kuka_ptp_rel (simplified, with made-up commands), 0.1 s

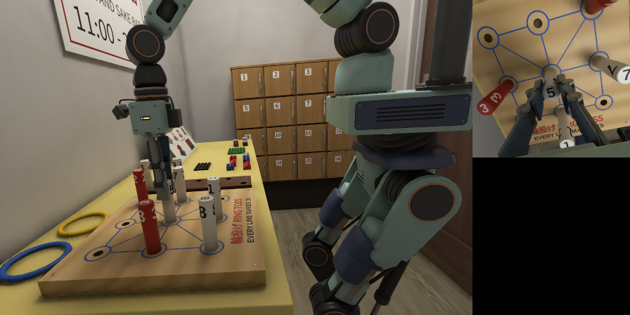R joints -20 45 10 98 -12 37 28, 487 247 81, 1 1 -100, 17 -99 -1, 25. Torso joints 382. Base. Camera 232 685 255, 20 -95 -24, -98 -19 -8

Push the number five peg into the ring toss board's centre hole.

PTP_REL {A1 -0.05, A2 0.48, A3 -0.08, A4 -0.29, A5 -0.05, A6 -0.13, A7 0.00}
GRIP(0.0)
